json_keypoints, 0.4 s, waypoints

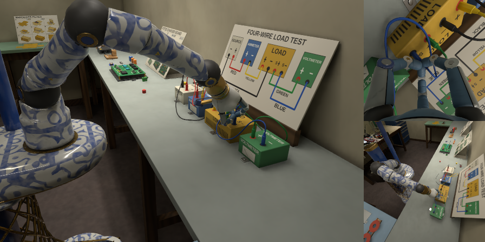R 652 -144 98, 64 29 -71, 65 28 70, 5, tips 0 -14 128, 8 -3 135, -7 -3 135. Base. Camera 137 -855 474, 36 83 -43, 92 -40 0
{"arm": {"points": [575.8, -178.2, 183.3, 644.4, -147.3, 88.9, 660.5, -140.3, 106.2], "thumb": [0.0, -14.2, 128.3], "index": [8.1, -3.3, 135.4], "middle": [-7.4, -3.1, 135.2]}, "base": [0.0, 0.0, 0.000]}

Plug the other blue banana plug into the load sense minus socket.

{"arm": {"points": [603.9, -166.2, 183.0, 638.4, -150.4, 67.6, 669.1, -137.3, 84.7], "thumb": [0.0, -9.4, 124.8], "index": [-18.6, -10.8, 112.0], "middle": [18.6, -10.8, 112.0]}, "base": [0.1, 0.0, 0.000]}
